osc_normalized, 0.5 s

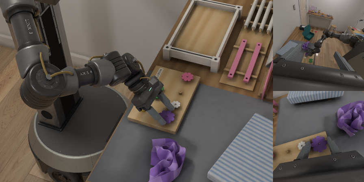R 555 -288 847, 68 -6 -73, -9 -100 0, 54. L 452 -2 1402, -4 -89 -45, -100 6 -2, 110. Camera 888 -1158 1994, -30 60 -74, 92 39 -5

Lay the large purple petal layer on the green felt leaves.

[-0.043, 0.047, 0.092, 0.000, 0.000, 0.071, 0.21, 0.000, 0.000, 0.000, 0.000, 0.000, 0.000, -1.00]
